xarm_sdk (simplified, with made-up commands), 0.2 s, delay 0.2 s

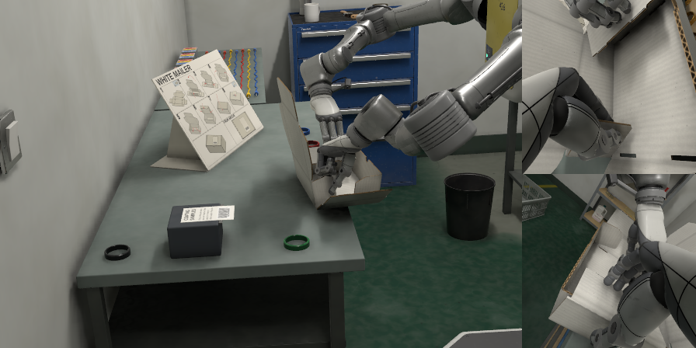R 518 -113 953, -2 14 -99, -10 98 14, 65, tips 12 11 134, 25 91 135, 6 93 136, -11 91 131. L 550 82 919, 30 21 -93, -61 79 -2, 0, tips 17 -41 133, 18 -54 134, 7 -48 68, -11 -47 60. Base. Camera 686 1708 1580, 2 -94 -35, -100 1 -6
right.set_servo_cartesian([518.0, -113.3, 952.8, 171.8, -0.1, -174.2])
right.set_gripper_position(529)
right.move_thumb(12.1, 10.9, 134.2)
right.move_index(24.7, 90.6, 135.4)
right.move_middle(5.9, 92.7, 135.8)
right.move_ring(-11.1, 90.9, 131.4)
left.set_servo_cartesian([550.2, 82.1, 919.0, -178.9, 21.5, -141.9])
left.set_gripper_position(0)
left.move_thumb(17.2, -41.5, 133.0)
left.move_index(18.3, -54.0, 134.3)
left.move_middle(6.8, -48.4, 68.0)
left.move_ring(-11.1, -47.0, 60.2)
base.move(0.0, 0.0, 0.0)

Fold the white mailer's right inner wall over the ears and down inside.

right.set_servo_cartesian([523.7, -114.4, 945.3, 173.9, -0.1, -173.7])
right.set_gripper_position(456)
right.move_thumb(12.6, 14.4, 134.2)
right.move_index(24.7, 85.3, 135.4)
right.move_middle(6.8, 87.6, 135.8)
right.move_ring(-11.1, 85.7, 131.4)
left.set_servo_cartesian([550.2, 81.9, 919.2, -179.0, 21.5, -141.9])
left.move_thumb(21.1, -74.1, 116.1)
left.move_index(24.5, -27.1, 119.0)
left.move_middle(6.8, -48.4, 67.9)
left.move_ring(-11.1, -47.1, 60.2)
base.move(0.0, -0.1, 0.0)
